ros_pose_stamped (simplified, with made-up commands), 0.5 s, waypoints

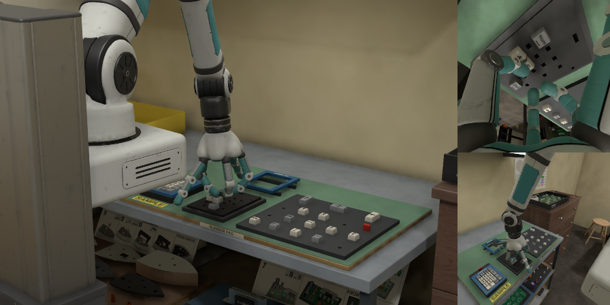R 500 135 47, 1 -11 -99, 10 -99 11, 23, tips 0 -24 138, 112 -37 129, 11 14 133, -11 14 132, -113 -36 129. Base. Camera -658 -990 640, 69 66 -29, 69 -72 0
pose: {position: {x: 0.4997, y: 0.1353, z: 0.0467}, orientation: {x: 0.997, y: 0.050, z: 0.004, w: 0.057}}
gripper: {position: 0.0234}
thumb: {thumb_x: 0.0000, thumb_y: -0.0236, thumb_z: 0.1377}
index: {index_x: 0.1125, index_y: -0.0366, index_z: 0.1293}
middle: {middle_x: 0.0106, middle_y: 0.0142, middle_z: 0.1329}
ring: {ring_x: -0.0108, ring_y: 0.0140, ring_z: 0.1322}
little: {little_x: -0.1131, little_y: -0.0364, little_z: 0.1288}
base: {forward: 0.0000, left: 0.0000, turn_left: 0.000}

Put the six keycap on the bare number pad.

pose: {position: {x: 0.4718, y: 0.0158, z: 0.0617}, orientation: {x: 0.999, y: 0.055, z: 0.000, w: -0.001}}
gripper: {position: 0.0198}
thumb: {thumb_x: 0.0000, thumb_y: -0.0188, thumb_z: 0.1335}
index: {index_x: 0.1127, index_y: -0.0363, index_z: 0.1294}
middle: {middle_x: 0.0105, middle_y: 0.0147, middle_z: 0.1330}
ring: {ring_x: -0.0105, ring_y: 0.0147, ring_z: 0.1326}
little: {little_x: -0.1134, little_y: -0.0372, little_z: 0.1286}
base: {forward: 0.0000, left: 0.0003, turn_left: 0.000}
